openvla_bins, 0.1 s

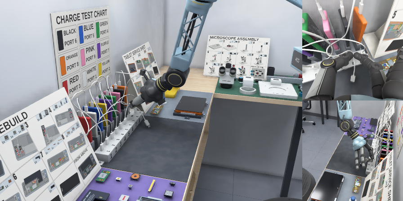R -70 16 1290, -62 43 66, 59 -29 75, 0, tips 0 -10 176, 30 125 157, 0 12 178, -30 125 157. Base. Camera 574, 1 -93 -36

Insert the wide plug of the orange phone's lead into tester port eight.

127 128 128 129 124 128 0 128 128 128 128 128 128 128 128 128 128 128 128 128 128 128
